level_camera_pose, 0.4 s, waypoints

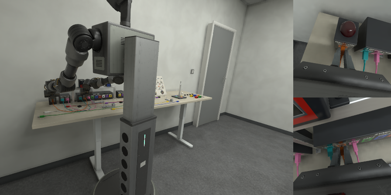R -616 377 1403, -37 77 52, 82 0 58, 12. L -843 378 1239, -36 78 52, 82 0 57, 12. Base. Camera 429, 1 23 97, 100 -6 0
R346594601463577552582500558012 L289595560464578552582500557012 B500500500

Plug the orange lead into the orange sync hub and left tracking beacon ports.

R345594602463577553582500557000 L290595559463577552582500557000 B500500499
